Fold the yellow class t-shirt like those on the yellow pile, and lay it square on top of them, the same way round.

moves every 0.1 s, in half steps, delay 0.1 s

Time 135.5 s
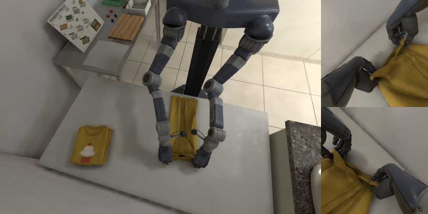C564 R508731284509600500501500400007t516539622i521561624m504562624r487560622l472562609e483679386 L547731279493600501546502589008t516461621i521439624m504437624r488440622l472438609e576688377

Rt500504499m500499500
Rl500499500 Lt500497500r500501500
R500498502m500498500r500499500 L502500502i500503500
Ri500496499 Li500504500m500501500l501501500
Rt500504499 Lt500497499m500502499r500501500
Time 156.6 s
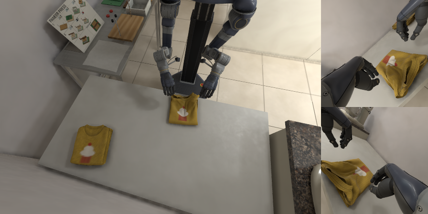C564 R513704380511595472529470409006t515536624i521557626m504558625r488558622l472560609e506711477 L563704375483595474545531584006t515464625i521443626m504443625r488442622l473440609e589709471

R510506489498494502500 L487508494500504498500
R521516479497490504500 L472518486499510496500
R526524475499486504500 L467524479497514495500
R526530473497482504500 L467530479497518495500
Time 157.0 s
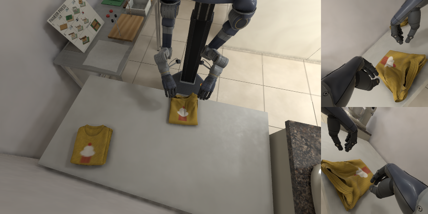C564 R516707377511595472534470411006t515536624i521557626m504558625r488558622l472560609e506711476 L559707373484595474550530581006t515464625i521443626m504443625r488442622l473440609e587708470

R522536475497482506500 L472536482497520495500
R517540480497482506500 L480542487496518497500
R510542485497486504500 L489544492496512497500
R503542490498492502500 L497542495496508497500
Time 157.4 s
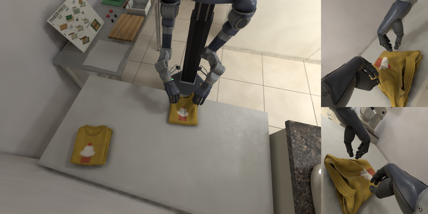C564 R520717371511595472548470418006t515536624i521557626m504558625r488558622l472560609e506710474 L553717369484595474562530572006t515464625i521443626m504443625r488442622l473440609e588709468

R501540496 L498538498498504500500
R500536498 L500534500e513504508
R500528500 L502530500
R500522502 L502524502
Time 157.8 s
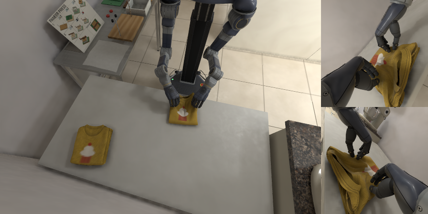C564 R520725370512595472549470419006t515536624i521557626m504558625r488558622l472560609e506711475 L553724368484595474564530571006t515464624i521443626m504443625r488442622l473440609e592710469

R500516502 L502516502
R500512502 L500510502
R501506506 L499506504t500501500
R502500512 L501502508
